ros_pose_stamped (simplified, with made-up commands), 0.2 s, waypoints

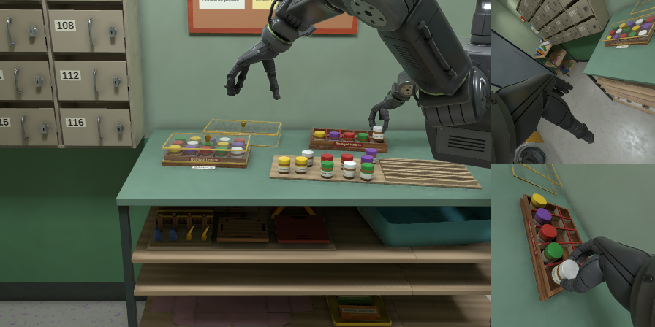R 411 -582 79, 0 0 -100, 88 -48 0, 31, tips 13 16 104, 20 60 105, 5 59 105, -8 35 47, -18 35 43. L 462 235 349, 0 0 -100, -100 0 0, 81, tips 13 10 103, 18 -89 104, 3 -90 105, -11 -90 102, -24 -88 86. Base. Camera -62 1192 581, 47 -82 -34, -87 -50 1
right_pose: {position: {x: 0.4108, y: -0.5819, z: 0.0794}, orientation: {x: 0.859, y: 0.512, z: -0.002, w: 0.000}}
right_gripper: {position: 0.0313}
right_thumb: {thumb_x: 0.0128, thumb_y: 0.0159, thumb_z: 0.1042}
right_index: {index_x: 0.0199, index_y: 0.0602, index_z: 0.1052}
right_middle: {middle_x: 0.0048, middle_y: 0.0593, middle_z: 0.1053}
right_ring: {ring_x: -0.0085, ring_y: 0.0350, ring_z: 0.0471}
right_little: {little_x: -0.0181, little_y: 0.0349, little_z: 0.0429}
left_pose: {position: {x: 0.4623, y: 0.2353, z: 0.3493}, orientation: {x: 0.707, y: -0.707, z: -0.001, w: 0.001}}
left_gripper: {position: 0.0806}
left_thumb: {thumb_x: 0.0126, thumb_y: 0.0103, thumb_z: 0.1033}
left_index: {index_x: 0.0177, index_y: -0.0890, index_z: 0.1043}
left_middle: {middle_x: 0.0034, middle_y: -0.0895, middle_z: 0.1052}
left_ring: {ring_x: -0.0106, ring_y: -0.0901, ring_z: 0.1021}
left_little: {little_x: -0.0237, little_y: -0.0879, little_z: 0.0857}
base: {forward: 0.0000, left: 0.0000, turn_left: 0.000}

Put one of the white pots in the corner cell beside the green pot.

right_pose: {position: {x: 0.4110, y: -0.5817, z: 0.0559}, orientation: {x: 0.859, y: 0.512, z: -0.002, w: 0.001}}
right_gripper: {position: 0.0167}
right_thumb: {thumb_x: 0.0136, thumb_y: 0.0291, thumb_z: 0.1017}
right_index: {index_x: 0.0189, index_y: 0.0528, index_z: 0.1036}
right_middle: {middle_x: 0.0048, middle_y: 0.0525, middle_z: 0.1032}
right_ring: {ring_x: -0.0088, ring_y: 0.0344, ring_z: 0.0477}
right_little: {little_x: -0.0178, little_y: 0.0349, little_z: 0.0429}
left_pose: {position: {x: 0.4623, y: 0.2351, z: 0.3493}, orientation: {x: 0.707, y: -0.707, z: -0.001, w: 0.001}}
